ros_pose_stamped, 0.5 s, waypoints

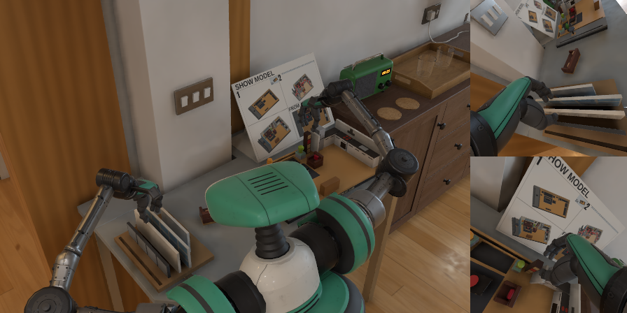R 552 -593 140, 2 0 -100, 100 -8 2, 28, tips 15 25 125, 23 68 126, 6 68 126, -10 41 57, -22 41 52. L 522 80 144, -1 -1 -100, -48 88 0, 32, tips 15 -23 125, 24 -70 126, 7 -70 125, -10 -40 66, -21 -39 60. Base. Camera -401 517 1070, 63 -51 -59, -63 -77 -1
right_pose: {position: {x: 0.5525, y: -0.5931, z: 0.1403}, orientation: {x: 0.736, y: 0.677, z: 0.007, w: 0.006}}
right_gripper: {position: 0.0281}
right_thumb: {thumb_x: 0.0151, thumb_y: 0.0249, thumb_z: 0.1250}
right_index: {index_x: 0.0233, index_y: 0.0681, index_z: 0.1258}
right_middle: {middle_x: 0.0064, middle_y: 0.0679, middle_z: 0.1256}
right_ring: {ring_x: -0.0102, ring_y: 0.0412, ring_z: 0.0572}
right_little: {little_x: -0.0222, little_y: 0.0407, little_z: 0.0524}
left_pose: {position: {x: 0.5219, y: 0.0803, z: 0.1439}, orientation: {x: 0.246, y: -0.969, z: 0.001, w: 0.005}}
left_gripper: {position: 0.0320}
left_thumb: {thumb_x: 0.0150, thumb_y: -0.0231, thumb_z: 0.1245}
left_index: {index_x: 0.0236, index_y: -0.0702, index_z: 0.1257}
left_middle: {middle_x: 0.0065, middle_y: -0.0702, middle_z: 0.1254}
left_ring: {ring_x: -0.0102, ring_y: -0.0400, ring_z: 0.0658}
left_little: {little_x: -0.0214, little_y: -0.0390, little_z: 0.0597}
base: {forward: 0.0000, left: 0.0000, turn_left: 0.000}

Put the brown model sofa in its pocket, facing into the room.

right_pose: {position: {x: 0.5523, y: -0.5931, z: 0.1471}, orientation: {x: 0.736, y: 0.677, z: 0.006, w: 0.006}}
right_gripper: {position: 0.0326}
right_thumb: {thumb_x: 0.0153, thumb_y: 0.0234, thumb_z: 0.1250}
right_index: {index_x: 0.0234, index_y: 0.0706, index_z: 0.1257}
right_middle: {middle_x: 0.0064, middle_y: 0.0703, middle_z: 0.1256}
right_ring: {ring_x: -0.0101, ring_y: 0.0401, ring_z: 0.0635}
right_little: {little_x: -0.0211, little_y: 0.0391, little_z: 0.0590}
left_pose: {position: {x: 0.5219, y: 0.0802, z: 0.1438}, orientation: {x: 0.246, y: -0.969, z: 0.001, w: 0.005}}
left_thumb: {thumb_x: 0.0152, thumb_y: -0.0230, thumb_z: 0.1245}
left_middle: {middle_x: 0.0065, middle_y: -0.0699, middle_z: 0.1254}
left_ring: {ring_x: -0.0103, ring_y: -0.0404, ring_z: 0.0655}
left_little: {little_x: -0.0212, little_y: -0.0390, little_z: 0.0597}
